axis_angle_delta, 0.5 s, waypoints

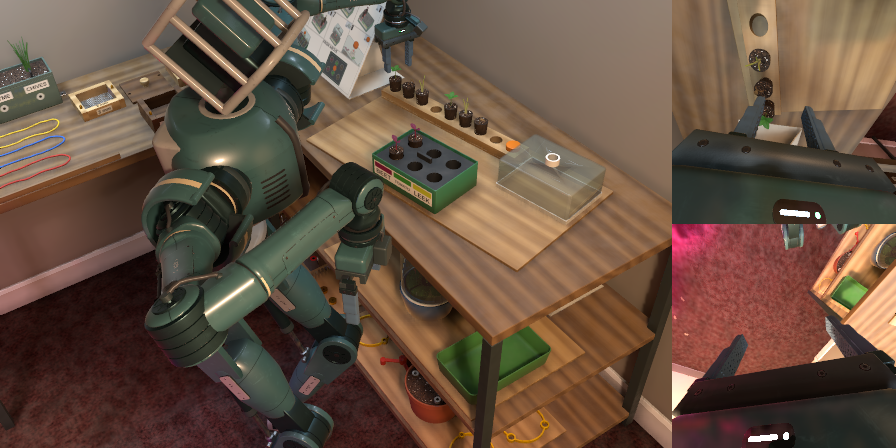R 344 -235 301, 0 0 -100, 0 100 0, 110. L 160 691 151, 0 -1 -100, -71 -71 1, 52. Base. Camera 617 -1012 1191, -27 69 -67, 95 31 -7

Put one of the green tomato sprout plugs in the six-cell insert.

right position: 0.0 0.0 -0.1
left position: -2.4 5.6 -1.3; rotation: 0.99 -0.17 0.00 0.5
base: 0.0 0.0 0.0
